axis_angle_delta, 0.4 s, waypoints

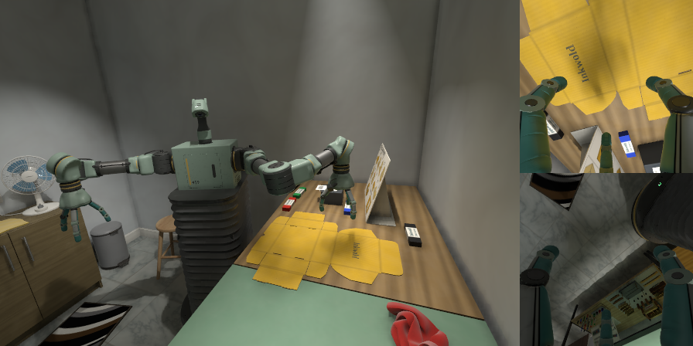R 399 -372 168, 0 0 -100, 0 100 0, 142, tips 0 -82 147, 71 41 147, -71 41 147. L 220 581 142, 0 2 -100, -10 -99 -2, 125, tips 0 71 147, 61 -35 147, -61 -35 147. Base. Camera 1114 393 561, -95 -13 -28, -11 99 -7

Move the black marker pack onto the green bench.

right position: 0.0 0.0 0.0; rotation: -0.50 -0.86 -0.08 0.1
left position: -0.3 5.3 -0.5; rotation: 0.16 -0.02 -0.99 17.3; gripper: 9.9; thumb: 0.0 -1.0 0.0; index: -1.4 0.9 0.0; middle: 1.4 0.8 0.0
base: 0.0 0.0 0.0
